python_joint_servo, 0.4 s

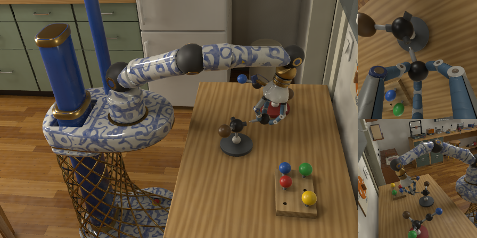R joints -153 -62 -122 61 -46 96 -11, 583 -32 144, -29 -5 -96, 80 54 -27, 33, tips 0 -22 145, 22 13 145, -22 13 145. Torso joints 537. Base. Camera 531 -1167 1001, -18 78 -60, 98 17 -7
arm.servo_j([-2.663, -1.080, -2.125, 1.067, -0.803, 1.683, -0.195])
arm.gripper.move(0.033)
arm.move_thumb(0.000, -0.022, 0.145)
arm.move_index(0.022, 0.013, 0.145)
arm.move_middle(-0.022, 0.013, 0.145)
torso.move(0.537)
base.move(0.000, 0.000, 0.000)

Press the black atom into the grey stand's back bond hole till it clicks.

arm.servo_j([-2.624, -1.058, -2.115, 1.165, -0.806, 1.636, -0.171])
arm.gripper.move(0.018)
arm.move_thumb(0.000, 0.010, 0.125)
arm.move_index(-0.019, -0.011, 0.111)
arm.move_middle(0.019, -0.011, 0.111)
